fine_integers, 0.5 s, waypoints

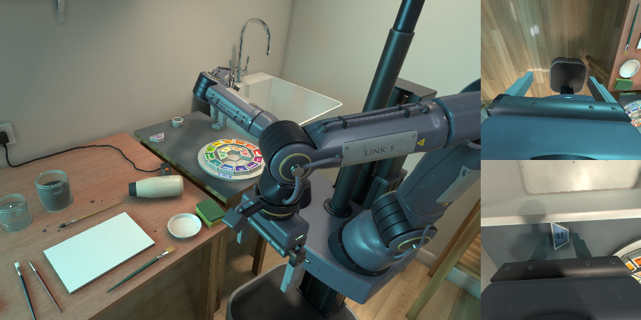R -85 -744 39, 0 0 -100, -19 98 0, 47. L 427 126 279, 0 0 -100, 0 -100 0, 110. Base. Camera 715 363 720, -55 -63 -55, -79 60 10
-8453,-74393,3923,3039,-31246,8,4694,42711,12616,27860,-31411,9,18,11000,0,0,0

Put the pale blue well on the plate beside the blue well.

-8336,-74460,2304,2915,-31332,30,4694,42709,12614,27861,-31420,11,6,11000,2,-1,1
